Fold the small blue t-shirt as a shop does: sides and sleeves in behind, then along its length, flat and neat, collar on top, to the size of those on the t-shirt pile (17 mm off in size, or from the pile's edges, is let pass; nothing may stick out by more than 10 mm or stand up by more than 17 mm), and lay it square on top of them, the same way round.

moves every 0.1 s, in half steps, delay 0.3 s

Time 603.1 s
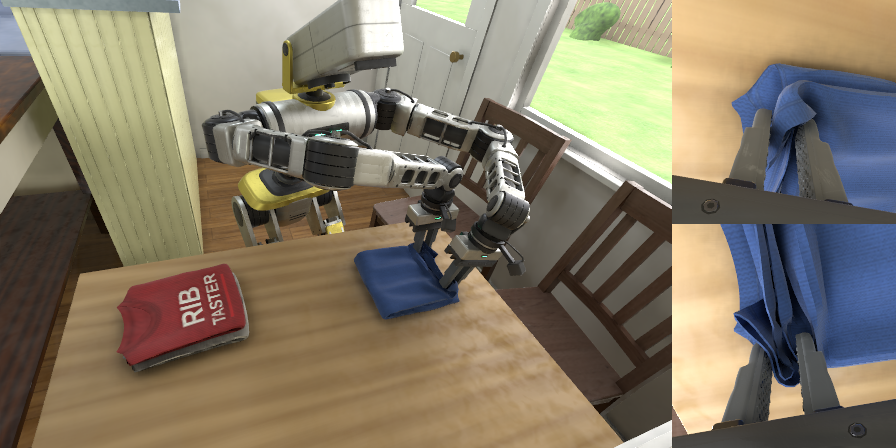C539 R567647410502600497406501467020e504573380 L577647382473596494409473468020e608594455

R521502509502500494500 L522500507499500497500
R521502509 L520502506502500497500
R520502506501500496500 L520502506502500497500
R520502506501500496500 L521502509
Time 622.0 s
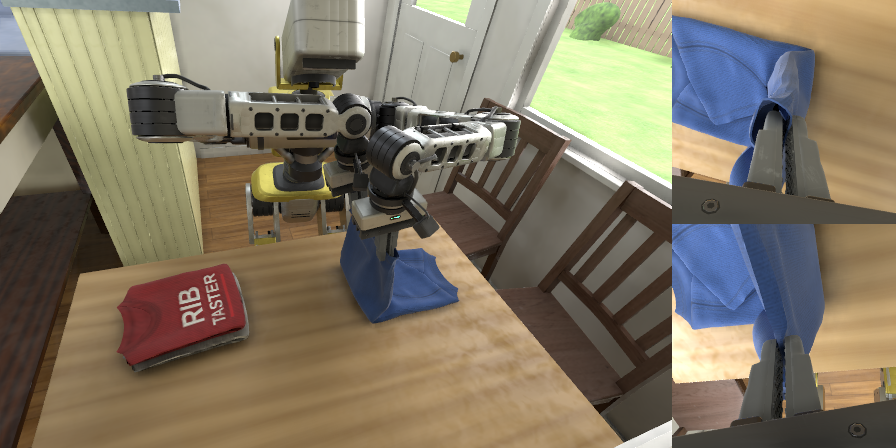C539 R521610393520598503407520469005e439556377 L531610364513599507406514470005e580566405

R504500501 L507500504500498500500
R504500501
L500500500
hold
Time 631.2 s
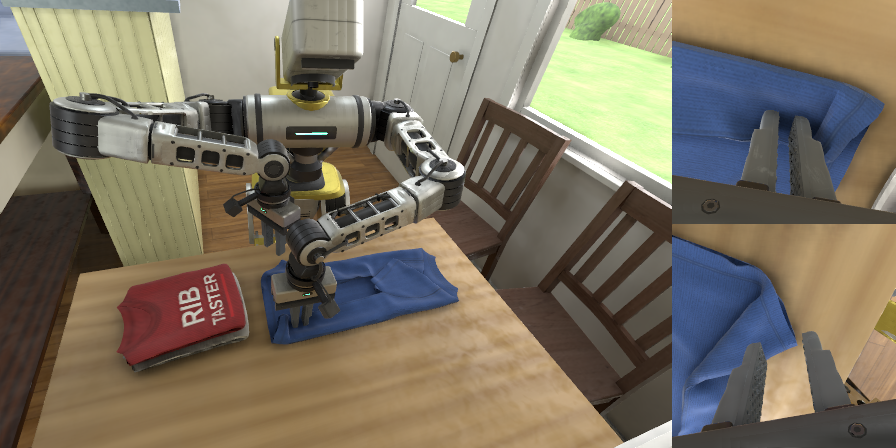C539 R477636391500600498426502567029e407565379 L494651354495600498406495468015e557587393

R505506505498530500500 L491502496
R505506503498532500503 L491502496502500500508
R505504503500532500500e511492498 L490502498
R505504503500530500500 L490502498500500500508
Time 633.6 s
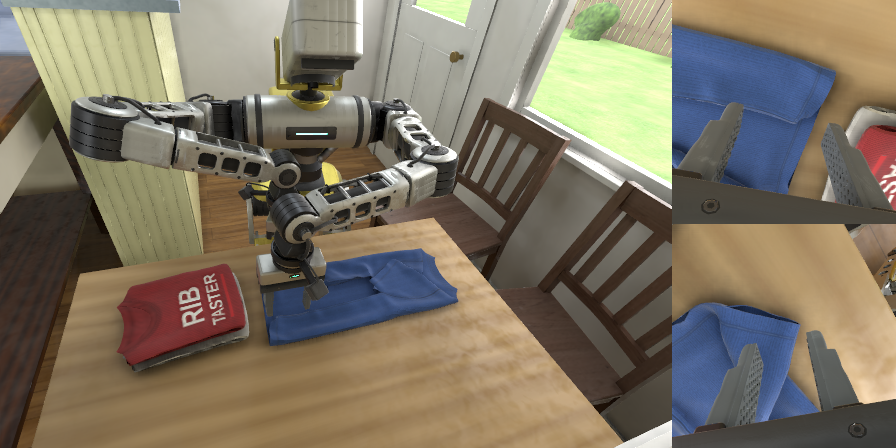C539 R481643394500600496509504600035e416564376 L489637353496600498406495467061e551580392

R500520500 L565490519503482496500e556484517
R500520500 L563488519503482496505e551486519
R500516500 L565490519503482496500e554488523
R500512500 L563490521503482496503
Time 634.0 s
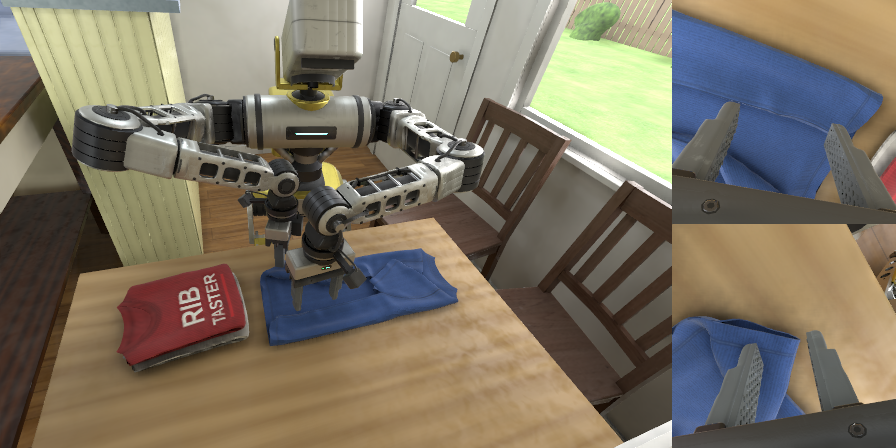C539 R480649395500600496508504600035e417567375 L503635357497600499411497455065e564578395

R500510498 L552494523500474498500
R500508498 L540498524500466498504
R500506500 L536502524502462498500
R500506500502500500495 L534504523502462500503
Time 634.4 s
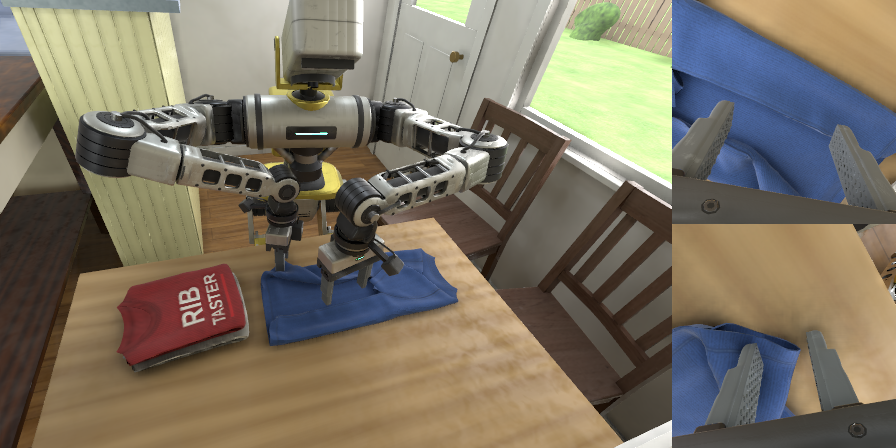C539 R480652395500600496508504600035e418569374 L516633361499600500418499443073e576575400

R498504498 L534504525500462500500
R498504498502500500495 L534502525500462500503
R499504496 L534502525500462500500
R499504496500500500495 L536504526500460500504e531492527
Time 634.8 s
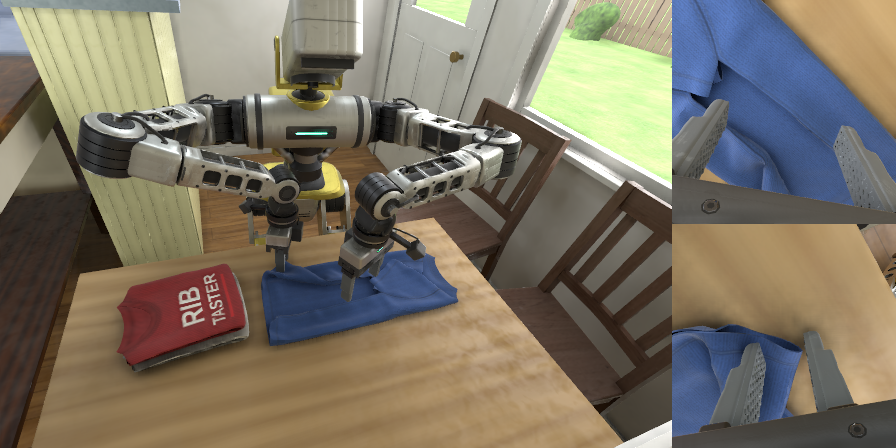C539 R480652395500600496508504600030e418569374 L524633366500600500437500422080e584575405

R499504496 L536504526502460498500
R499504496502500500496 L536502526502462500503
R497504493 L534502525500462500500
R497504495500500500496 L534502525500462500503
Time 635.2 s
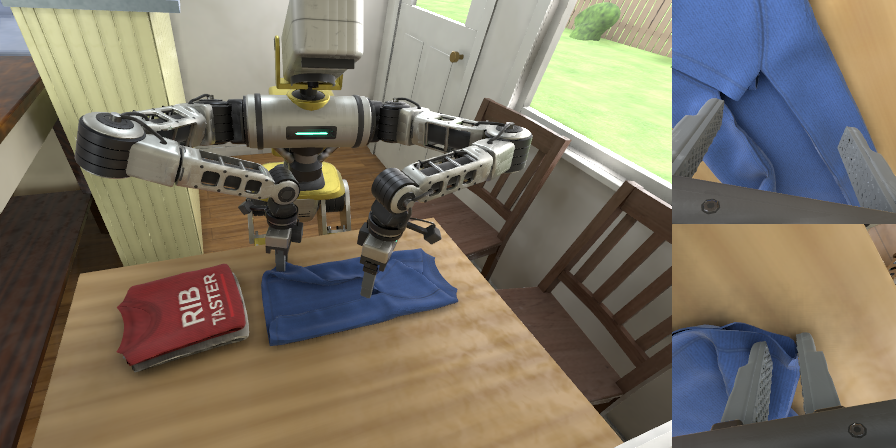C539 R480652394500600496508504600020e418569374 L532634372500600499463499407087e591574410

R499504496 L534502525502462500500
R499504496500500500497 L536502526502462500504
R497504493 L536502526500462498500
R497504495502500500497 L534504525500462498503
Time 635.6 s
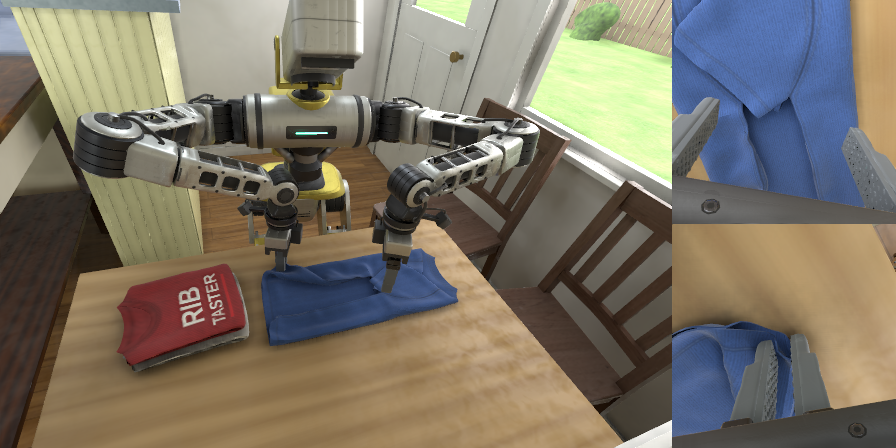C539 R480652393500600496508504600012e417569374 L539634378500600500491500400093e598574417

R499504496 L534504525500462500500e525498538
R499506496500500502504 L532502523500464500500
L520500514502478500500
R499504496500500500500
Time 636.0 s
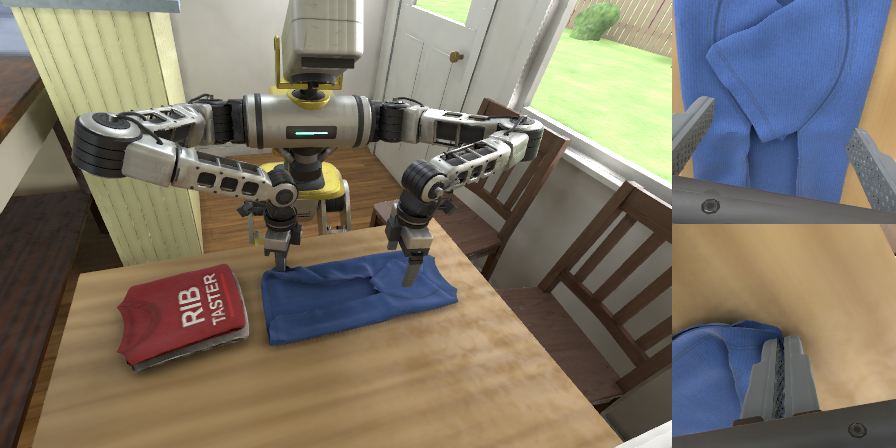C539 R480652392500600497508503600004e416570374 L546635383500600500520500402100e604575424

R498504498500500500497 L500502500
hold
hold
hold
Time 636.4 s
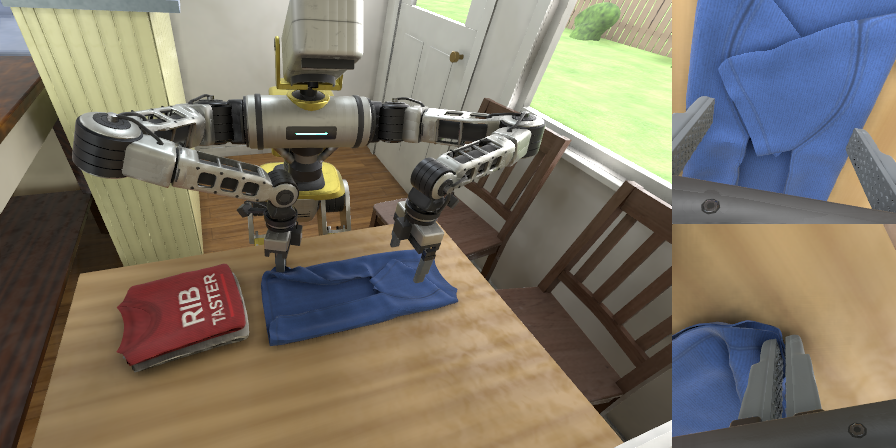C539 R480652391500600496508504600003e416570374 L550635386500600500533500406100e607575429

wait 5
R498492498508500500500
R499478494515500499500
R500474492516500499500
R500478490516500499500e482494507
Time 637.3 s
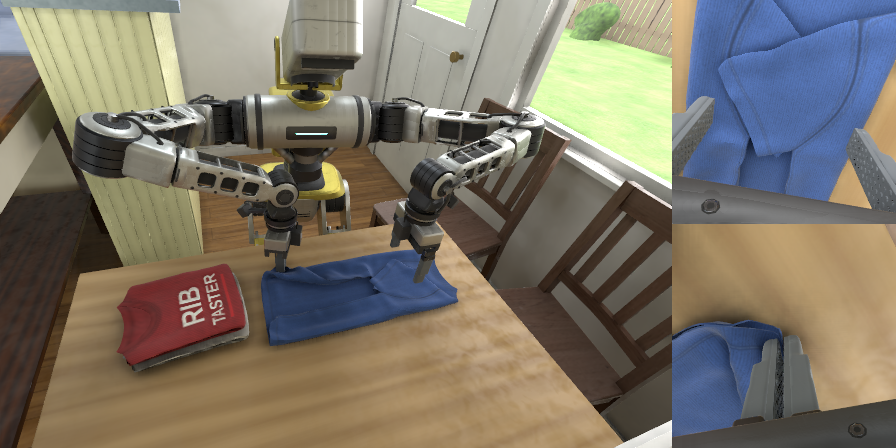C539 R480652391500600496508504600003e416570374 L550635386500600500533500405100e607575429

R498482487515500499500
R499482485515500499500
R497484483516500499500
R498488481517500497500
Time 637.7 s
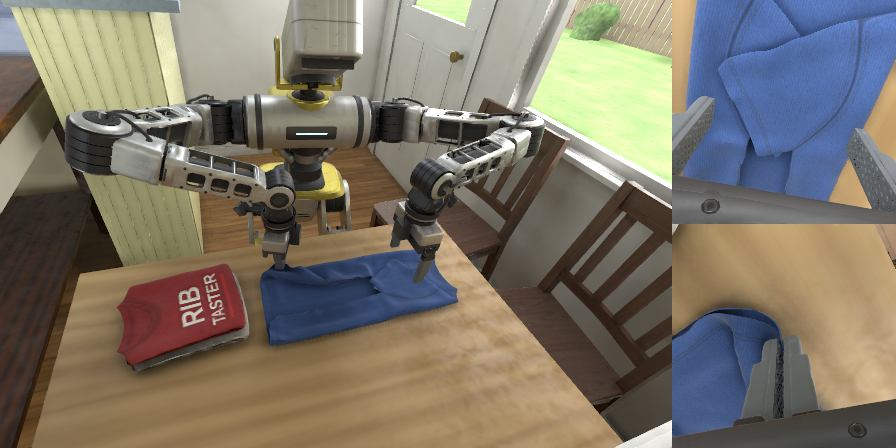C539 R480647390500600507508493599003e412569376 L550635386500600500532500405100e607575429

R498490479516500499500
R499492477515500499500
R499494477515500499500
R499496477516500499500
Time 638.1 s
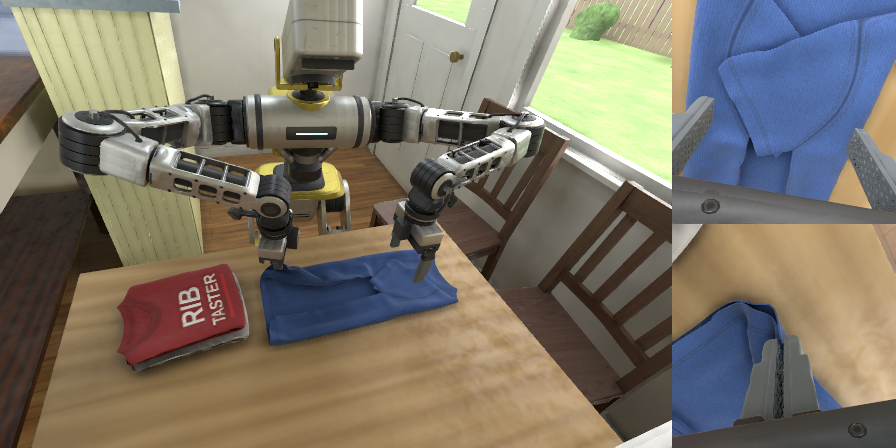C539 R480644386501598519508481598003e409571377 L550635386500600500532500405100e607575429

R499500477516500499500
R499502477515500499500
R498504479515500497500
R498506481517500497500
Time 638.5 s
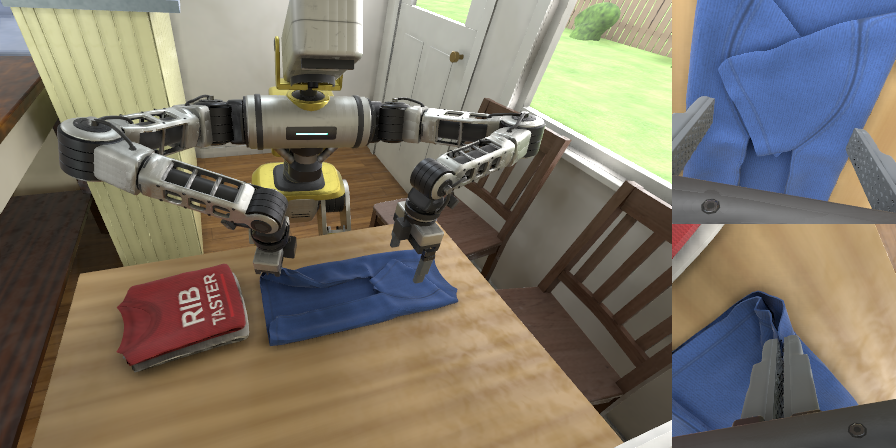C539 R479642381502595530508470595003e409573376 L550635386500600500532500405100e607575429

R498508481516500499500
R499510484515500499500
R498512487515500499500
R500514490515500499500
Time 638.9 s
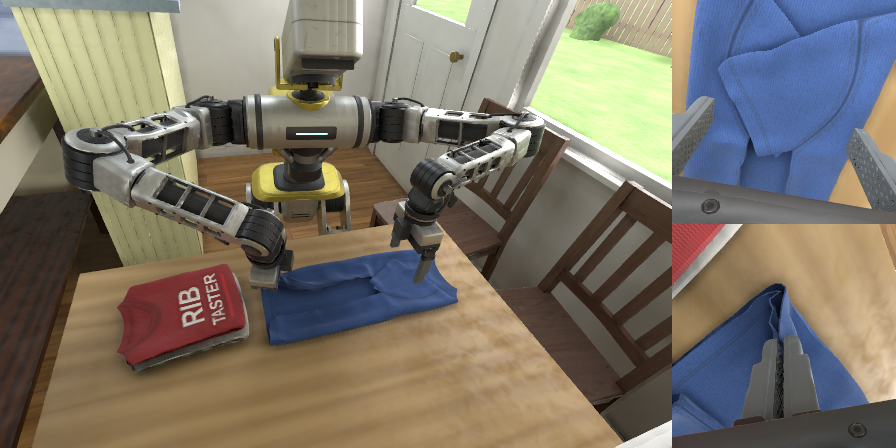C539 R479643377504591541507459591003e410577375 L550635386500600500532500405100e607575429

R499516494516500499500
R499518496515500499500
R498512498508500500500
hold
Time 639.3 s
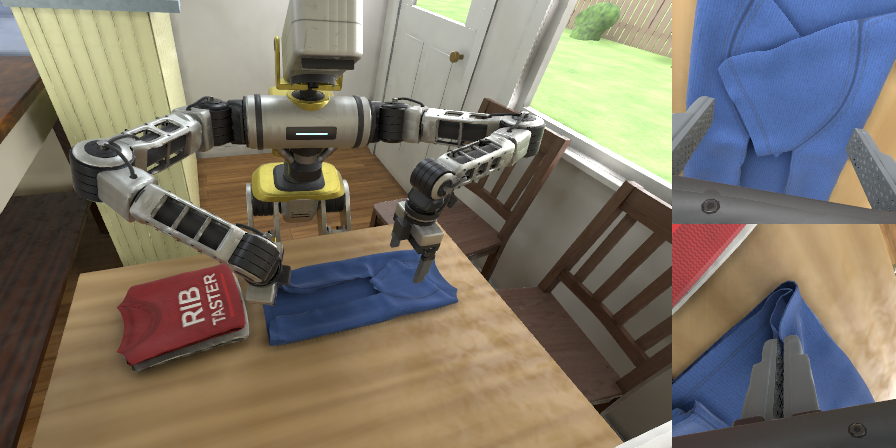C539 R479646374504586551507449585003e412581374 L550635386500600500533500405100e607575429

hold
R500500498490500500510
R501502496482498500508e495478503
R501502496477496501500
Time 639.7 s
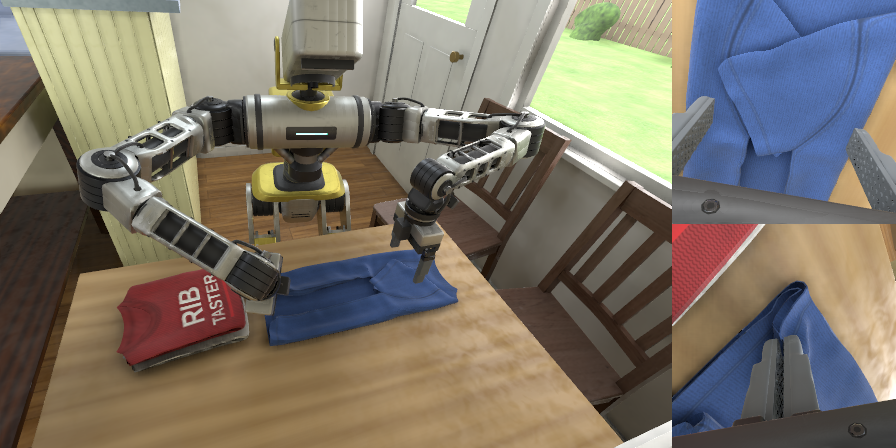C539 R478648373505582557507443582003e413584373 L550635386500600500532500405100e607575429

R501502496477498501505
R501502496478498500500
R499502496478498500500
R500502492480496500500
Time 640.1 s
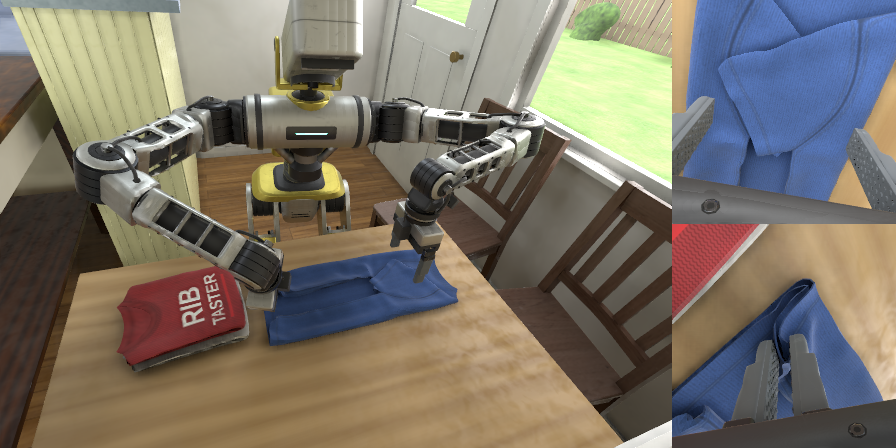C539 R479648372503588548506452588011e413581373 L550635386500600500532500405100e607575429

R500502488484496501500
R501502486485496501500
R501502486485498501500
R500502488486498499500
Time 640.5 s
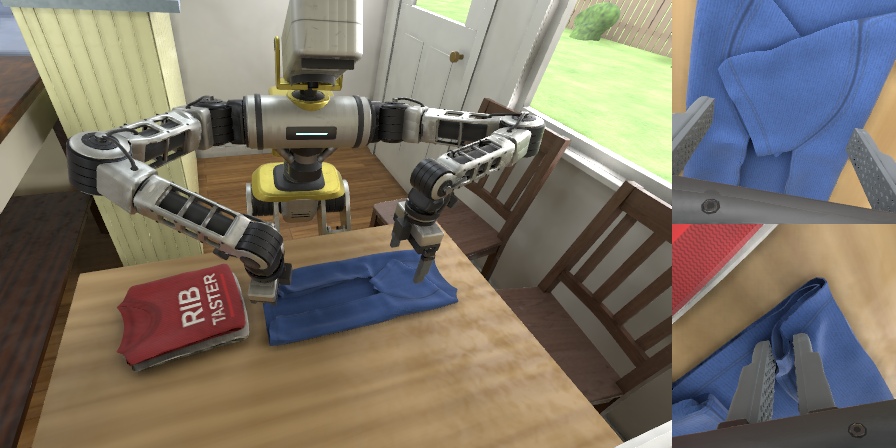C539 R478649371503594533504467594016e411578374 L550635386500600500532500405100e607575429

R500502488486496499500
R501502486487496502500
R503502486487498502500
R501502486485498501500
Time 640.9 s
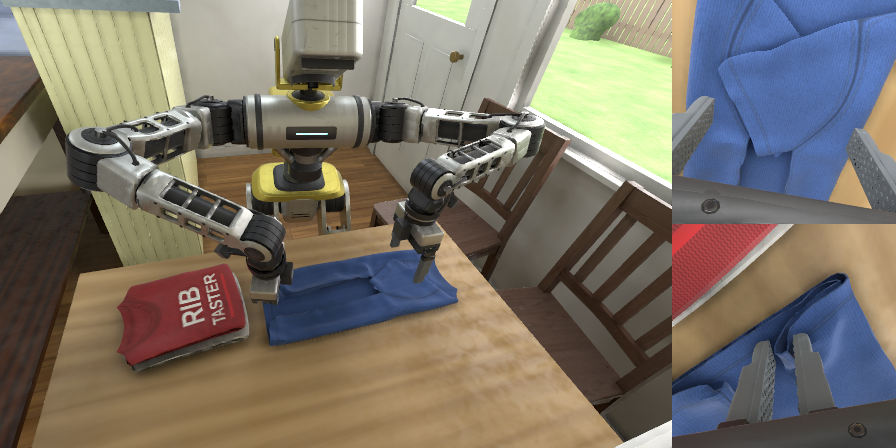C539 R479649368502597522502478597016e411576375 L550635386500600500533500405100e607575429

R500502488485496501500
R500502488486496499500
R500500488488496500508
R502488492490494500500
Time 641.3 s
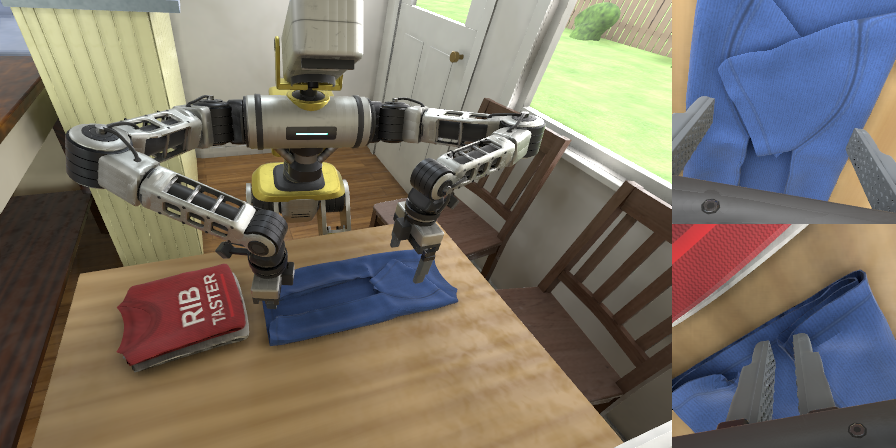C539 R479650365501599512500488599016e411575375 L550635386500600500532500405100e607575429

R506474499494490501508
R508466502496488501500
R507466504498488500508
R507466504498488500500
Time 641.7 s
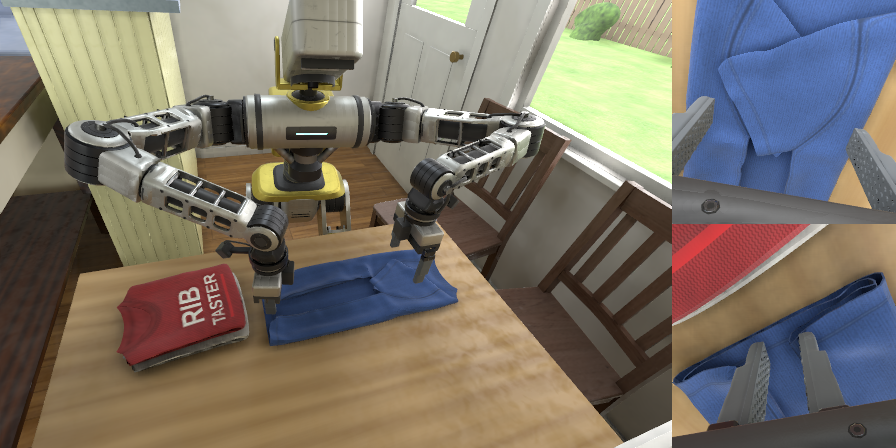C539 R479649363500600503496497600024e411573375 L550635386500600500532500405100e607575429

R510468502498488500520e507478504
R519478506498486500500
R529490508500484500520
R535496509500484502500
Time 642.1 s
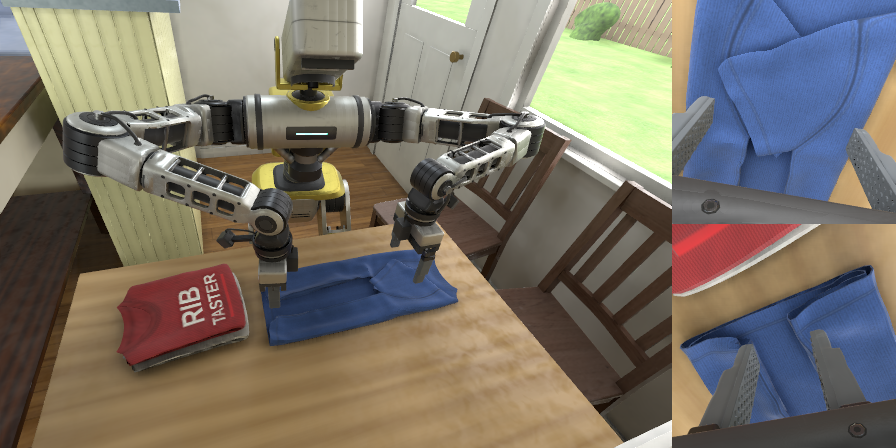C539 R481642364500600501487499599040e412570376 L550635386500600500532500405100e607575429

R536496512500486500520
R536494512500484500500
R533494509500486500500
R521498506500492500500
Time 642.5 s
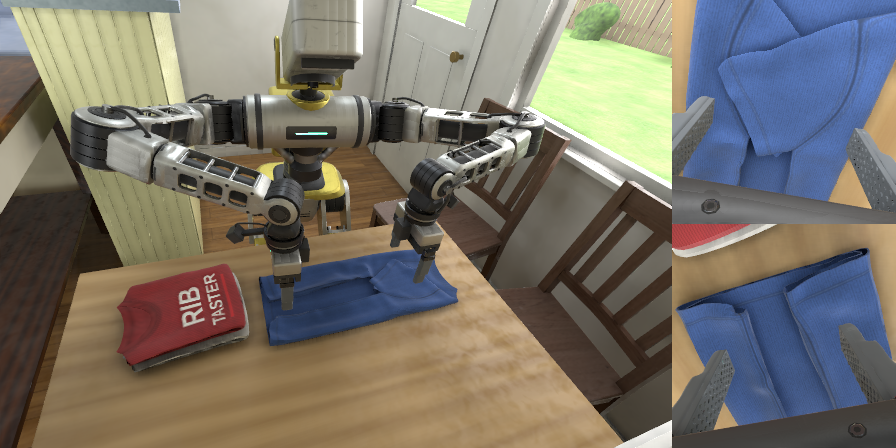C539 R486639365500600500476500597080e417567375 L550635386500600500533500405100e607575429

hold
hold
hold
R515508505 L488512500500500500503
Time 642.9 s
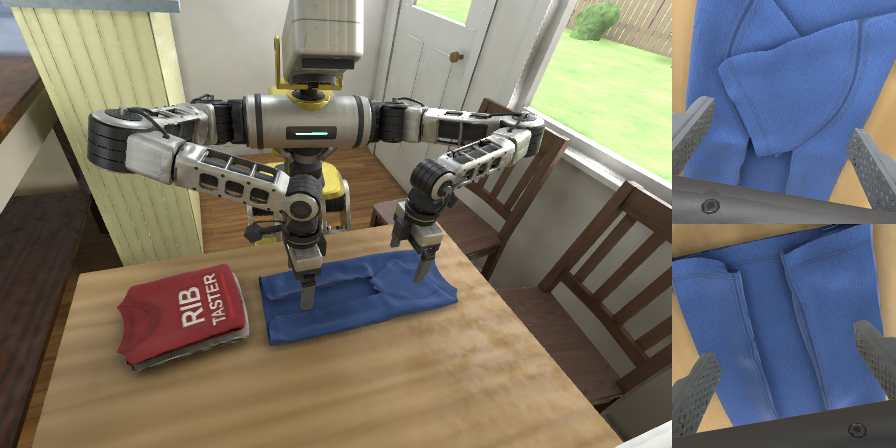C539 R493638367499600500467500595100e423567374 L550635386500600500533500405100e607575429

R531516510500500500503 L474522499500500500507
R538520514 L468528498
R536518513 L468526498498500500503
R536518513 L468526498
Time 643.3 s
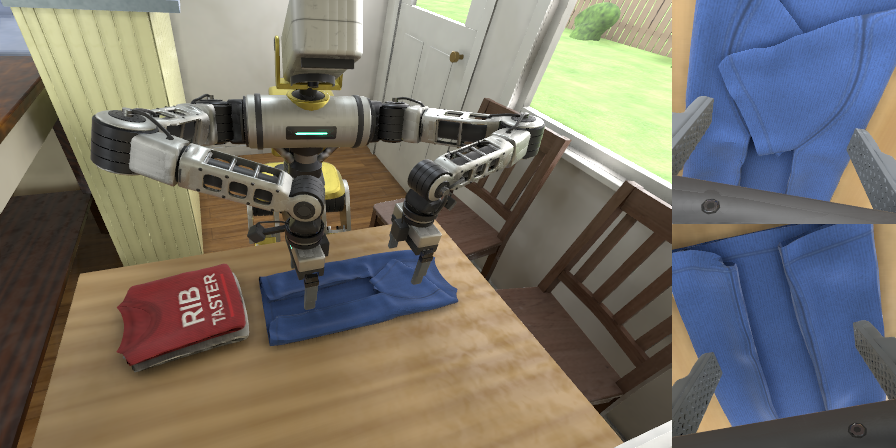C539 R495639368500600500468500595101e424567373 L548637386500600500532500405107e607575428

R534520511 L470526498
R521524506 L482528498
R507526504 L494528499
R500526502 L500526500
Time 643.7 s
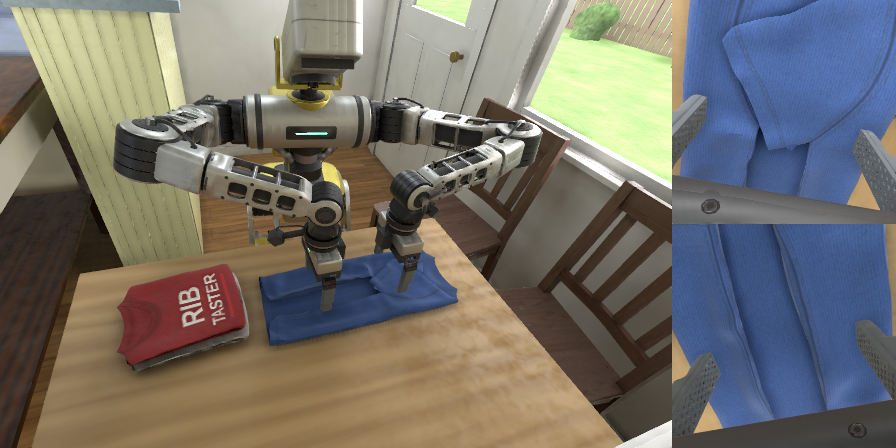C539 R503643371500600500467500595103e432569372 L541642385500600500532500405110e603577422

R500526500 L500524500
R500520500 L500518500
R500512500 L500514500
R500510500 L500510500
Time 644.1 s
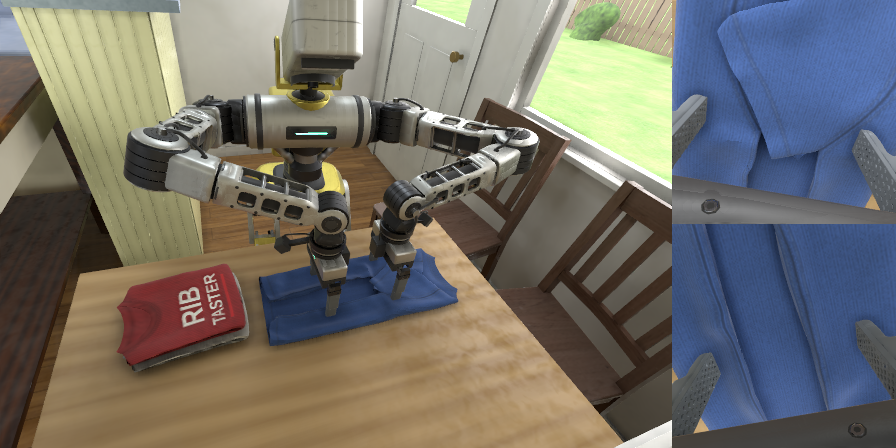C539 R505648371500600500467500595103e436572371 L540648385500600500532500405110e602580420

R500510500 L500510500
Le500494500
R500502500500500500495e500492502 L500504500502500500495
R500502502 L500504502
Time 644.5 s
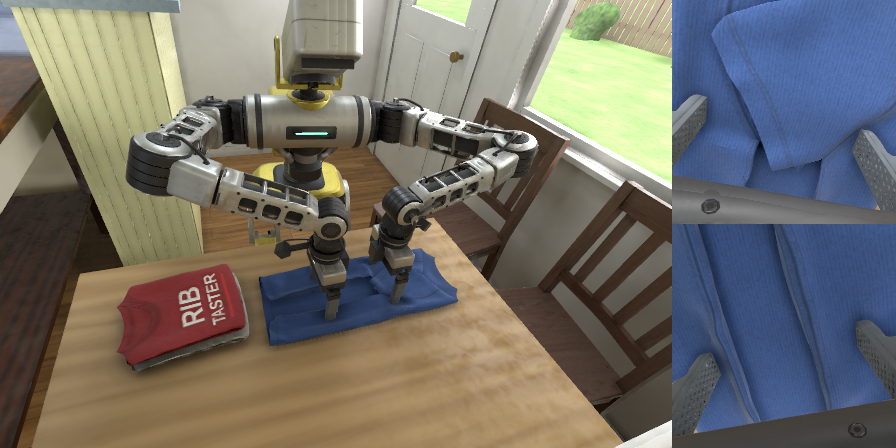C539 R505651371500600500467500595103e436574371 L540651385500600500532500405110e602581419

R499504504500500500493 L499504504500500500496
R497502504 L499504506
R497502504500500500497 L499504506502500500496
L499504506
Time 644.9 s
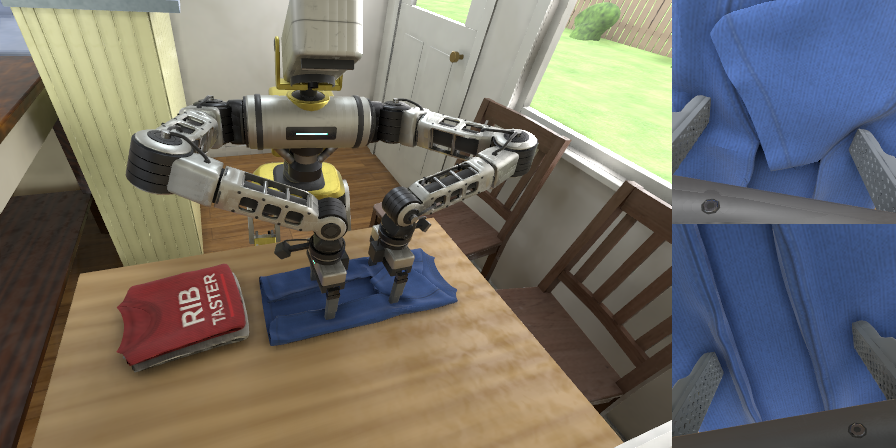C539 R505651372500600500467500595094e436573371 L539651385500600500532500405102e601581419

R499502504500500500496 L499504506500500500496
R497502505 L499504506
L499504506502500500500
hold
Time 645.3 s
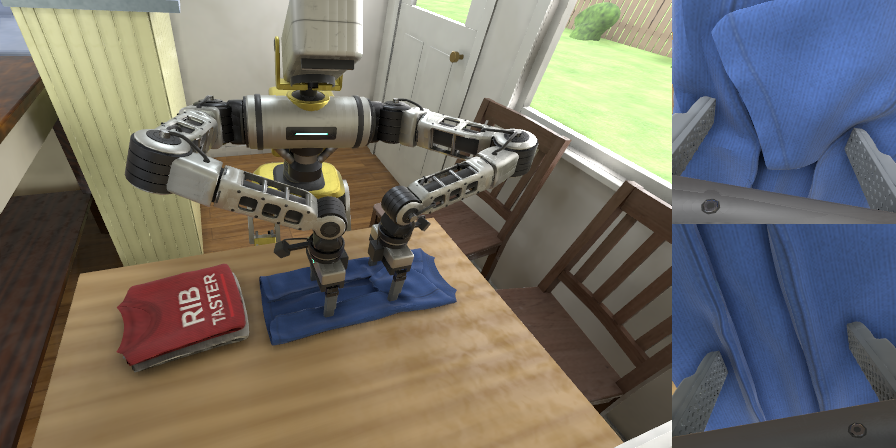C539 R504651372500600500468500595087e436573371 L539651386500600500533500405095e601581419

R500504502
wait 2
R500502500502498500505 L500504502502500500504
R500502498500500500509 L500504500502500500508
R501504496500500500500 L502504498
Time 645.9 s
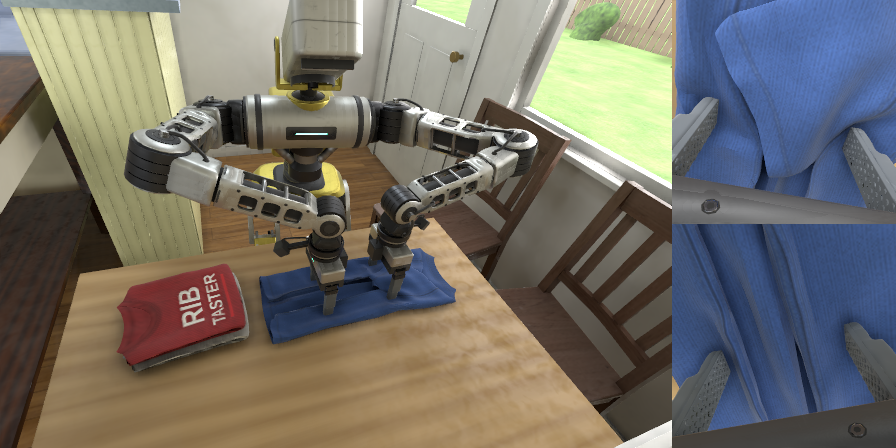C539 R504651373500600500468500595087e436573371 L539651386500600500533500406094e601581419

R501502494500500500504 L503504496500500500504
R501502494 L503504496
R501504494500500500504 L501504496500500500504
R501504494 L501504494
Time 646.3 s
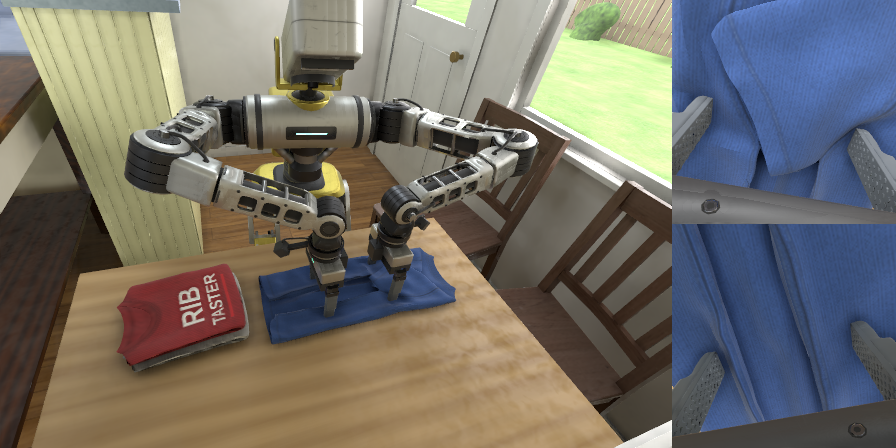C539 R504651373500600500467500594100e436573371 L539651386500600500533500406106e601581419

R501502494
L503504496
L502502498
R500492498 L502494498
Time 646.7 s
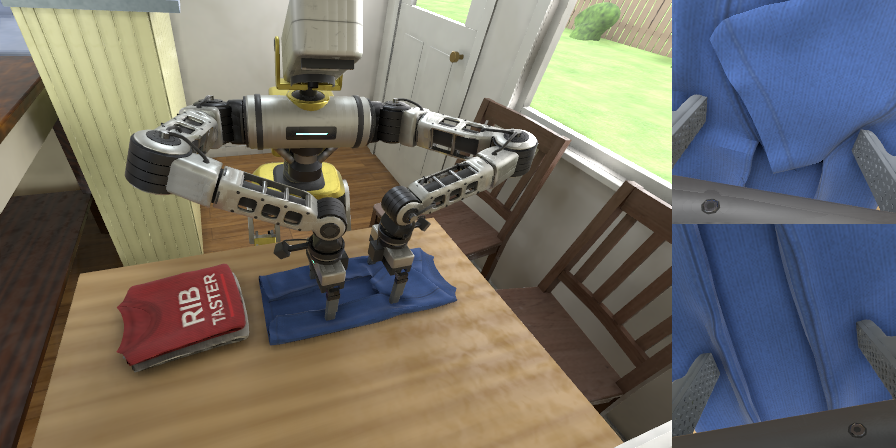C539 R505651372500600500467500594104e436573371 L539651385500600500533500406110e601581419

R500482498 L500484500
R500476500 L500476500
R500476502 L500474500
R500476500 L500476500
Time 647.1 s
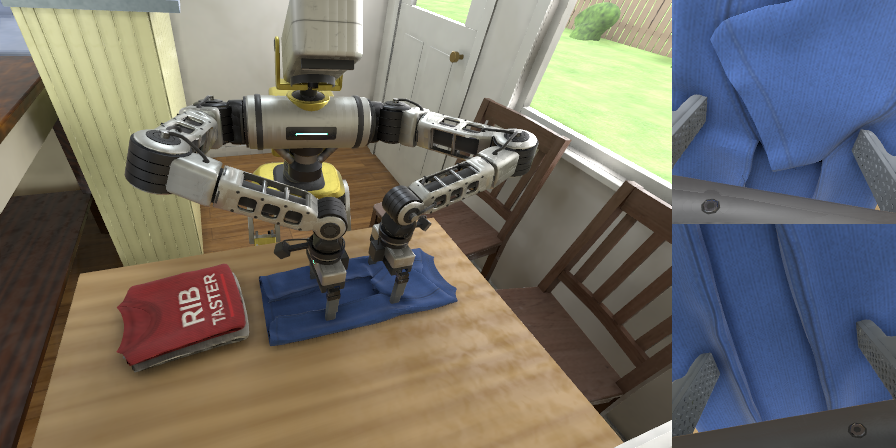C539 R505650371500600500467500594104e436573371 L540650385500600500533500406110e601581419

R500476498500500500486 L502478502500500500486
R498482489502500500500 L508482512502500500500
R494490480504500503473 L514488519504500501473
R493494476504500503500 L518494524506500501500
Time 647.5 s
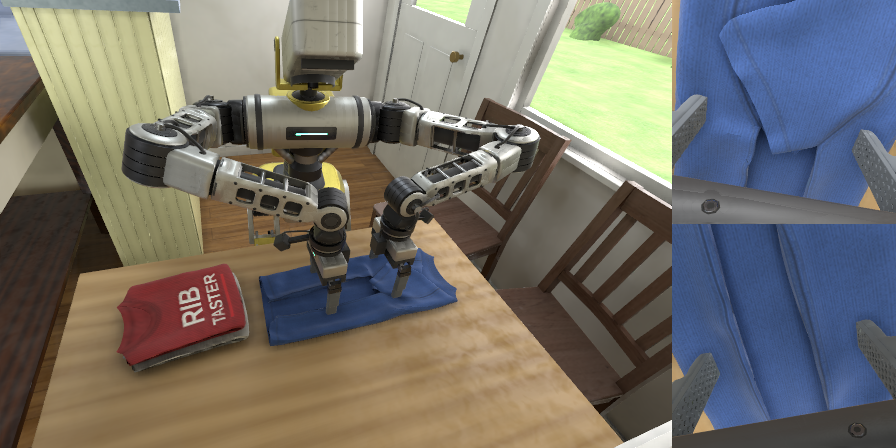C539 R505645371500600500467500594104e435571372 L540645385500600500533500406110e602578420

R492494478504500501486 L519494526505500503486
R492494478504500501500 L519494526504500503500
R495492476504500501485 L519494526504500501485
R495492476504500501500 L519494526506500501500
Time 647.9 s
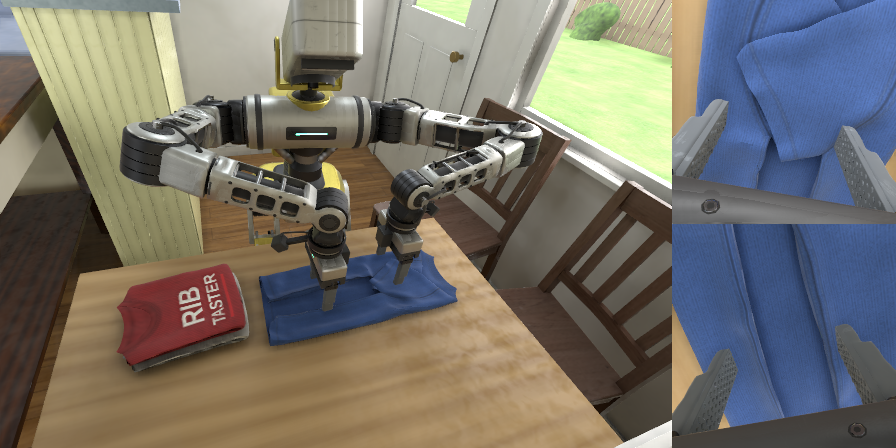C539 R504643367499600502467497594062e434570372 L543643389499600503533503406068e604578423

R492494478504500501486 L519492526506500501486
R492494478504500503500 L519492526504500501500
R494494478504500503500 L518494524504500501500
R498496487 L511498515
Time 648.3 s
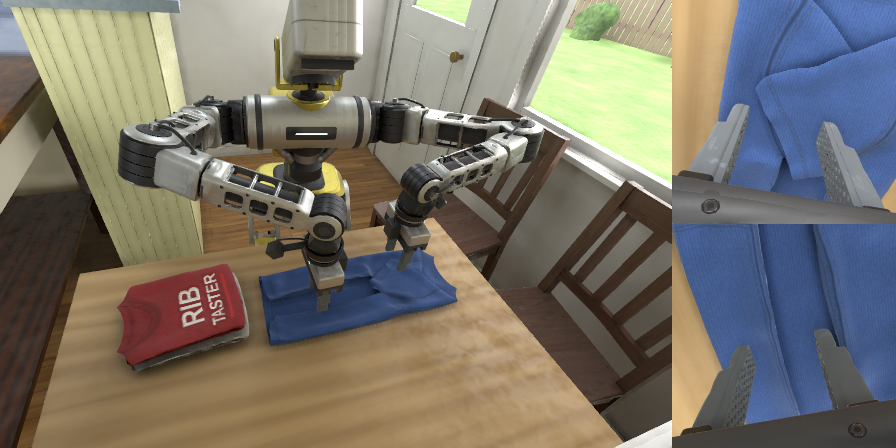C539 R502641362498600506467494594033e433571372 L547641395498600506533506406039e608578430

R499500496 L503500505
hold
L500500500
R500502500 L500502500
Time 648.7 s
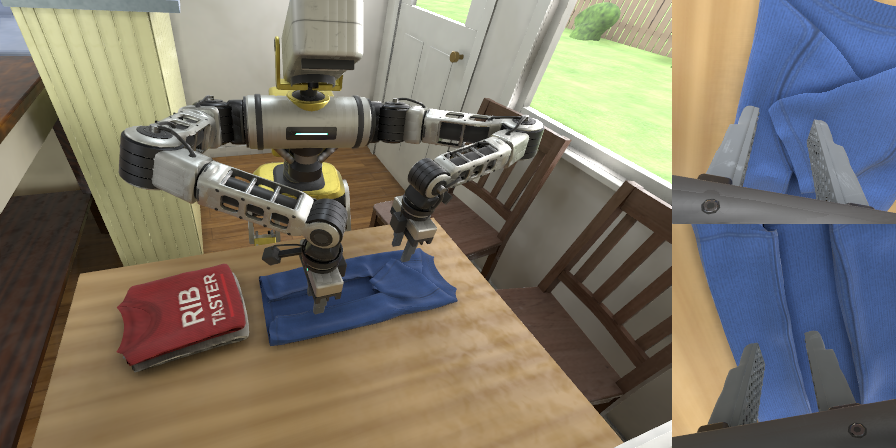C539 R501640359497600508467492594032e434572371 L550640399497600508533508406038e611579435

R506514501 L494514499e497496493
R511528504 L490528498
R509532504 L492530498
R504528501 L496526499
R500526500 L498522500
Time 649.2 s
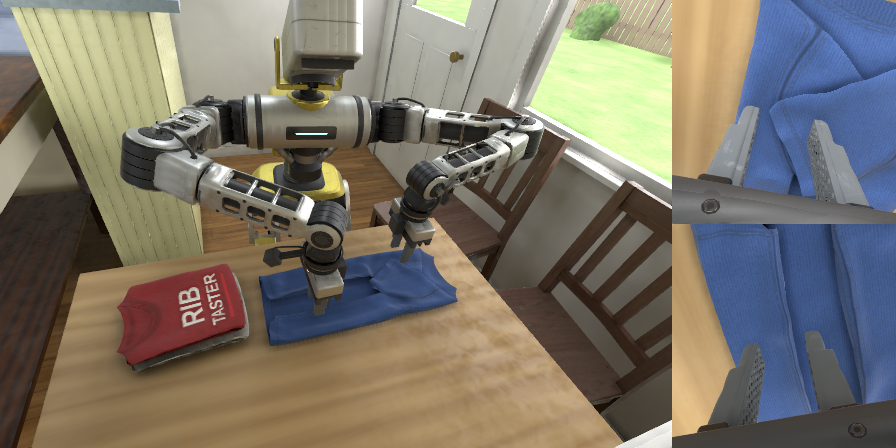C539 R502642359497600507467492594032e434572371 L549642399497600508533508406038e611578434

R500524500 L500522500
R500518500 L500518500
R500512500 L500512500
R500510498 L500510500
